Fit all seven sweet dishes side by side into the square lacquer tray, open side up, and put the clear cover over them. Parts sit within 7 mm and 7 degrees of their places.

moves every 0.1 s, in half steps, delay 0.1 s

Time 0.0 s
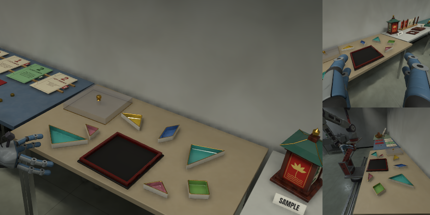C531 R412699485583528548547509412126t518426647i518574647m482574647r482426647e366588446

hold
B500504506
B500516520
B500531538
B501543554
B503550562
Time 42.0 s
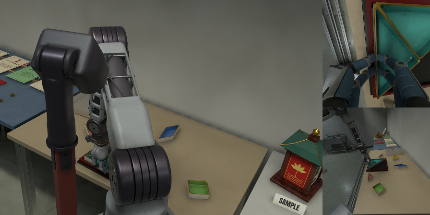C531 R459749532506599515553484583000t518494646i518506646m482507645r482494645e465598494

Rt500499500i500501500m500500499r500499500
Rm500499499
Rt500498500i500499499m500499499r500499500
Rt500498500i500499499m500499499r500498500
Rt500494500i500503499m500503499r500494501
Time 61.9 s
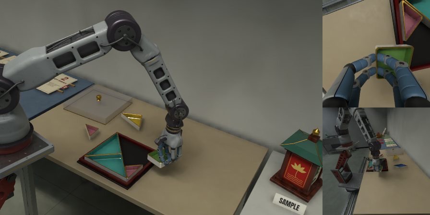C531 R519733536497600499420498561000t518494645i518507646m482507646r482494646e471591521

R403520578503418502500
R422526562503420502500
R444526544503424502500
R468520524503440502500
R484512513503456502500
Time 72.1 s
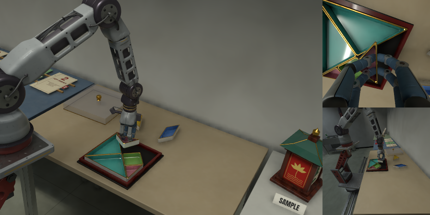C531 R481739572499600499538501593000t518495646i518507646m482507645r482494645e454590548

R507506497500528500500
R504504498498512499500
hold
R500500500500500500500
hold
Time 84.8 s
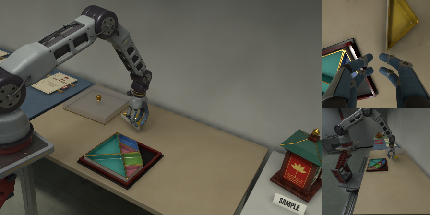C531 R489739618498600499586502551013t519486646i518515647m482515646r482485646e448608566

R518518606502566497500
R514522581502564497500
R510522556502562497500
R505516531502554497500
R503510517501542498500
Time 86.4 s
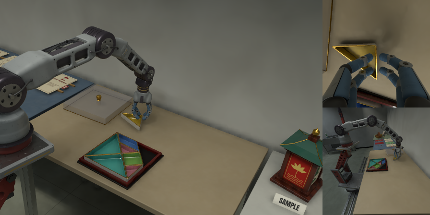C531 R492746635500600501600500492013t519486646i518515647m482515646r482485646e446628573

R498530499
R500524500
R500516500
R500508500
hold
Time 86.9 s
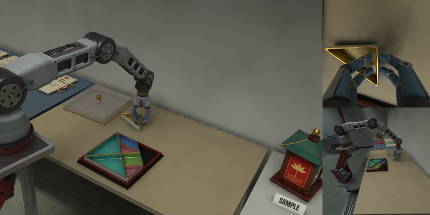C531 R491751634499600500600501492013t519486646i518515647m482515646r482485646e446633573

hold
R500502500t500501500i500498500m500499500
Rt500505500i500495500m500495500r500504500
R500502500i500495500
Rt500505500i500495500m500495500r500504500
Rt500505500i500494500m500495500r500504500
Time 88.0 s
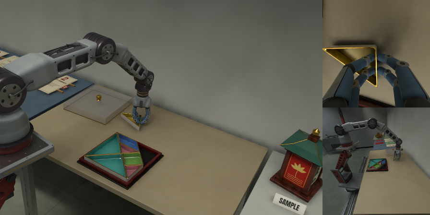C531 R491752634500600500600500492000t519492646i518508647m482508647r482492646e446633573

R500478500t500530481i500459470m500460470r500538471
R501456498m500461471r500537472
R504436491502502501500m500462472r500537473
R507432476502502504500
R516438440502506504500m500462473
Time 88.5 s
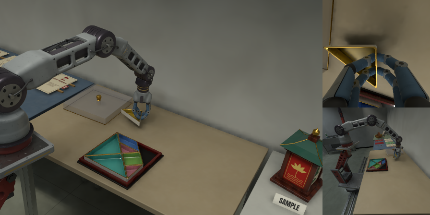C531 R492740632499600501600501491000t519494646i518507646m482506646r482493645e446622571

R524450404502510504500
R528466378501516506500
R531476370501518506500
R531488365501520506500
R533494367500522503500
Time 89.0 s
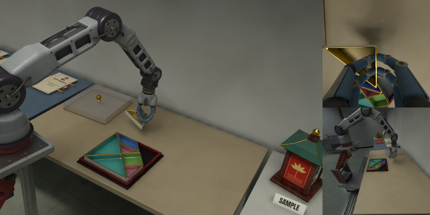C531 R499732602496600504597505478000t519494646i518507646m482506646r482493645e455601556

R532502368499524504500
R532506368498522503500
R531514370499522502500
R527520379497522500500
R523524406497522500500
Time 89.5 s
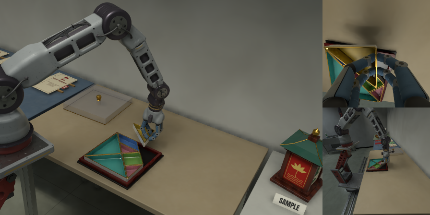C531 R507735569495600504591507459000t519494646i518507646m482506646r482493645e464595538

R516524433497520500500
R511520461499516502500
R504514481499512502500
R502508494500508500500
R500504497
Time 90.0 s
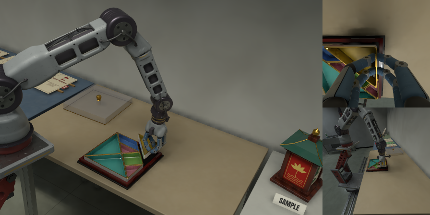C531 R509740559495600504584507447000t519494646i518507646m482506646r482493645e468597533

hold
R500500500
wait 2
R502502501498498499500i500460469m500463473r500536474
R503508500498496499500
R503516500
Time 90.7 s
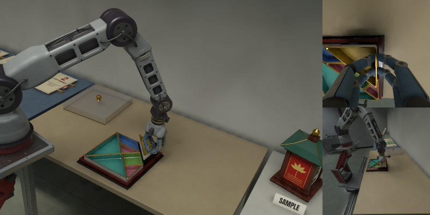C531 R509741559495600503585506448000t519494646i518506646m482506646r482493645e469598533

R501524498
R498526499
R496524499
R497518500
R500518500
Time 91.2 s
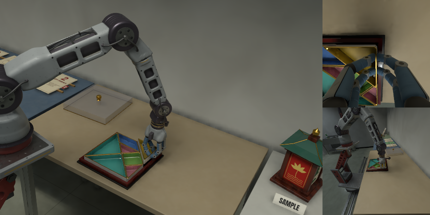C531 R509746558495600503585506448000t519494646i518506646m482506646r482493645e470602534

R500514500
R498510499
hold
R500502500
hold
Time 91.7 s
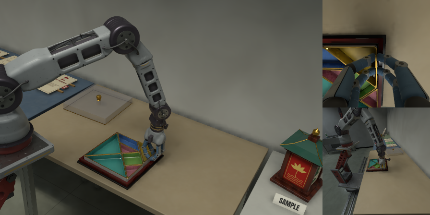C531 R509749558495600503585506448000t519494646i518506646m482506646r482493645e471604534

hold
Rt500522487i500467479m500471483r500529483
Rt500508496i500488494m500489495r500511495
Rt500499500i500500501m500499500r500501500
Ri500501500m500500499r500500499
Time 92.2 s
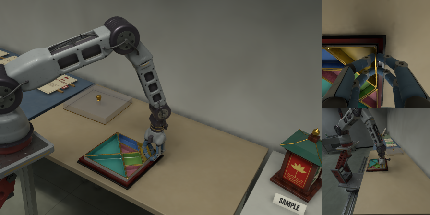C531 R509749558495600503585506448000t519491647i518507647m482507646r482491647e471604535

Rm500501499r500500499
Rt500500499i500501499
Rt500498499i500503500m500502500r500499499
Rt500495499i500507500m500506500r500495500
Rt500495500i500508500r500494500
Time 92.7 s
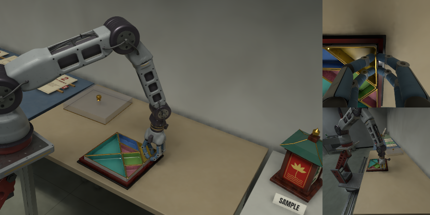C531 R509749558495600503585506448008t519487646i518512646m482512646r482488646e471604534

Ri500507501m500504501r500496501
R500498500t500499501i500505501r500499501
R500480500i500504501
R497456505i500501500
R483434524i500498500
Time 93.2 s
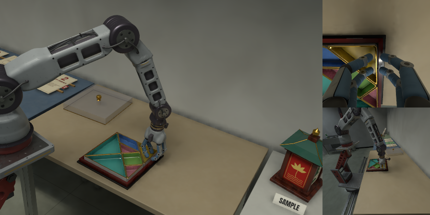C531 R509745559495600503585506448016t519485647i518517647m482514647r482485647e470601534

R464428551i500497500
R446436577
R433448595498502499500
R426464605
R424470608
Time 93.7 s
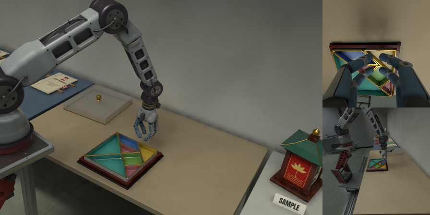C531 R495730578496600503585504447013t519485647i518515647m482514647r482485647e456589545

R424478608500502500500
R424482608
R424488608498502499500
R423492609
R421494611501502498500
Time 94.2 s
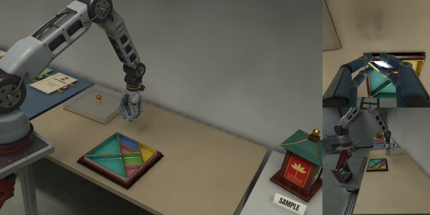C531 R475725607497600501584503446013t519485647i518515647m482514647r482485647e441588561

R423496609501502498500
R423498609
R423502609500502500500
R423504609
R423508609498502499500
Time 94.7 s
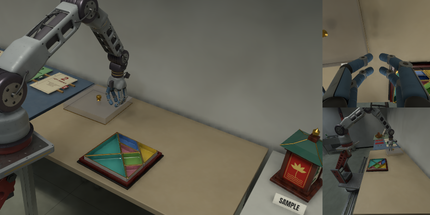C531 R455725635498600501583502445013t519485647i518515647m482514647r482485647e426596575

R424512611500502497500
R424516608501502498500
R427522603501502498500
R432528596
R446530577500502500500
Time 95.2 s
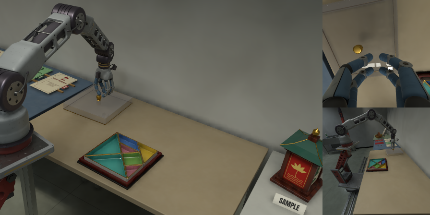C531 R436730663500600500582500443013t519485647i518515647m482514647r482485647e413615587

R463528552
R482522529
R490514515
R497508505
R499504502501500498500
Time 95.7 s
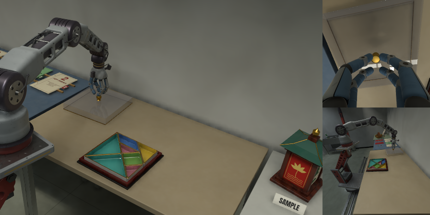C531 R430735670500600500582500443013t519485647i518515647m482514647r482485647e409627590

R502502501
hold
hold
hold
R500504500499502502500t500499500i500501500m500501500r500499500
R500510500t500495500i500505500m500505500r500495500
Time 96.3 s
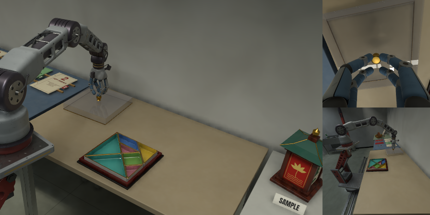C531 R430735671500600500582500442014t519485647i518515647m482515647r482485647e409627590

R502516501
R500518500
R500524500
R499524502
R499524502
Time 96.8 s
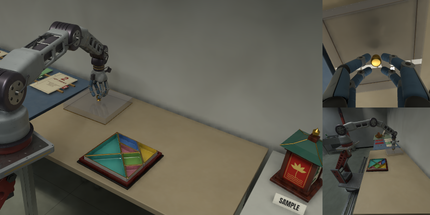C531 R431740671500600500581500442023t519480647i518519647m482519647r482481647e410632591

R500518500
R500512500
hold
hold
hold
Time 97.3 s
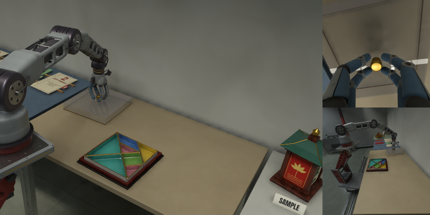C531 R430743671500600500581500442023t519480647i518519647m482519647r482481647e410635591

R500502500t500503500i500498500m500498500r500502500
R500504500t500506500i500495500m500495500r500505500
Rt500506500i500495500m500495500r500505500
Rt500506500i500494500m500494500r500505500
Rt500506500i500494500m500494500r500505500
Rt500506500i500494500m500494500r500505500
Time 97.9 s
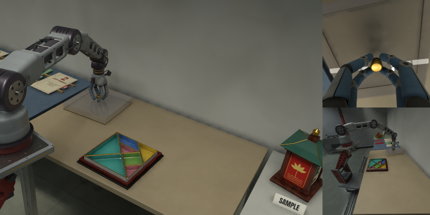C531 R430744671500600500581500442009t519488647i518513647m482513647r482486647e410635591

Rt500506500i500494500m500494500r500505500
Rt500500499i500499500m500494500r500506500
Ri500500499r500506500
Rt500508497i500490496m500491496r500508497
Rt500519491i500475487m500477486r500521487
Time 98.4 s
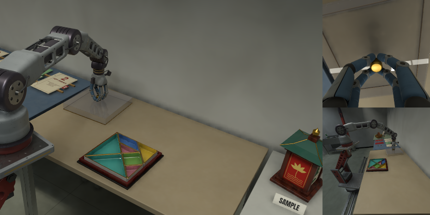C531 R430744671500600500581500442003t519491647i518510647m482507648r482493647e410635591

Rt499524488i500468481m500470480r500528481
Ri500471482
Rt499520489m500472482
Rr500526483
R500494500
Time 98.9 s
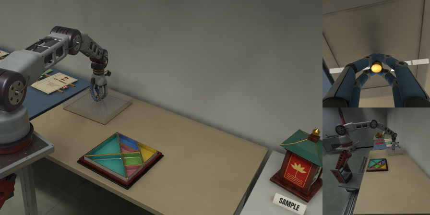C531 R430744671500600500582500442000t519496646i518506646m482505646r482495646e410635591

R500476500
R500456500
R501438498t500521488i500470481m500471481r500528482
R505430489
R518432461t499523485i500466477m500467477r500532478
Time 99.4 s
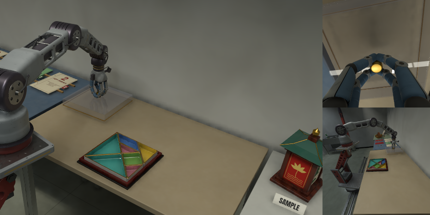C531 R431733670500600500581500442000t519496646i518506646m482505646r482495645e410625590

R529440428t499526483i500463474m500464474r500535475
R539454400499502502500t499527482i500462472m500463472r500536473
R542466388
R547476381
R545480380500502500500
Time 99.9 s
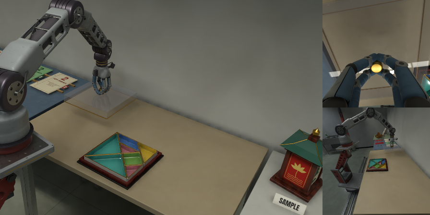C531 R439723648499600500581501441000t519497645i518506646m482504646r482495645e416597579

R545486380498504499500
R545490380498504499500
R548492380
R547494379499502502500
R545498380499504502500
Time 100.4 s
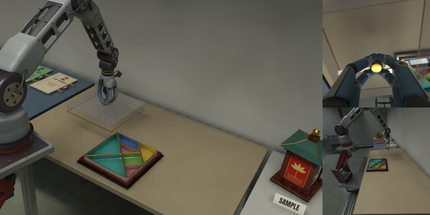C531 R452721614499600501579501439000t519497645i518506646m482505646r482495645e426581566

R547502381498504499500
R548504380
R547506379498502499500
R545510380500504500500
R546516383
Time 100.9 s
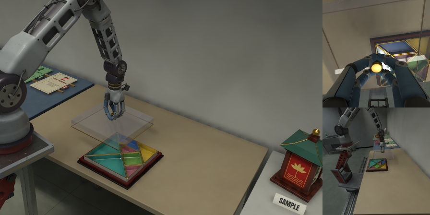C531 R463722586500600501578500437000t519497646i518506646m482505646r482495645e438575551

R544520389498502499500
R540524398498502499500
R530526423
R520526448500502500500
R510518473
